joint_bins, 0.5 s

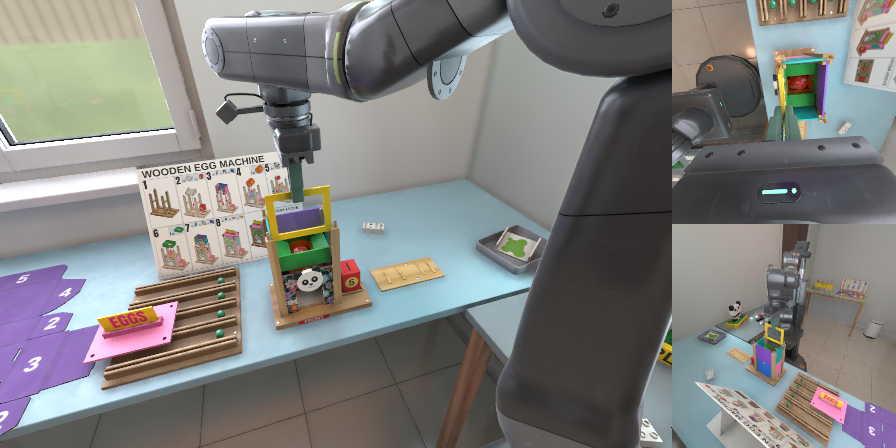R joints -30 21 69 0 91 -59, 497 178 1062, 0 0 -100, 100 -1 0, 3. Torso joints 330. Base. Camera 21 242 1303, 81 -22 -54, -29 -96 -3

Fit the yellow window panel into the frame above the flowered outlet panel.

129 130 142 129 112 127 0 128 128 128 128
